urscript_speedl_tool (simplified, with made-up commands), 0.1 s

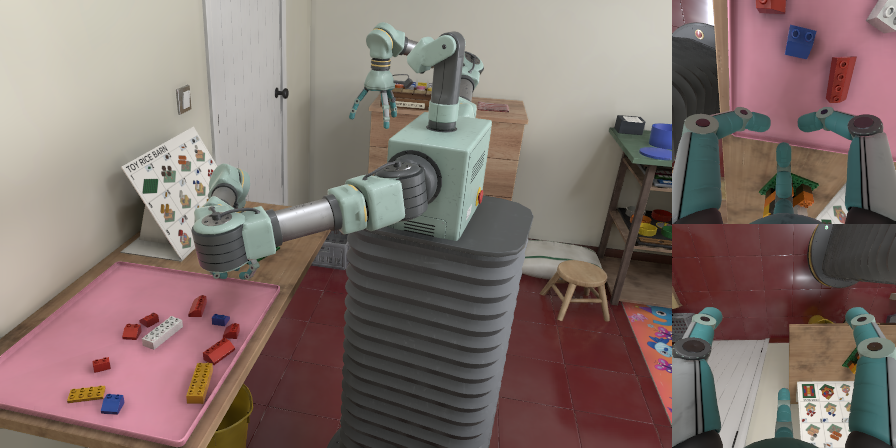R 143 445 1750, 0 100 0, -70 0 -71, 142, tips 0 -82 147, 71 41 147, -71 41 147. L -226 696 1179, 0 100 1, -88 0 -48, 34, tips 0 25 132, 22 -12 132, -21 -13 132. Base. Camera 777, 1 42 91, 100 -3 0

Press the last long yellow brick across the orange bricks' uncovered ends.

right: speedl(in_tool([0.003, 0.004, -0.001, 0.00, 0.00, 0.00]), a=5)
right: rq_move(0)
right: set_thumb([0.000, 0.000, 0.000])
right: set_index([0.000, 0.000, 0.000])
right: set_middle([0.000, 0.000, 0.000])
left: speedl(in_tool([0.267, 0.133, 0.003, 0.01, 0.00, 0.48]), a=5)
left: rq_move(195)
left: set_thumb([0.000, 0.000, 0.000])
left: set_index([0.000, 0.000, 0.000])
left: set_middle([0.000, 0.000, 0.000])
set_base([0.000, 0.000, 0.00])
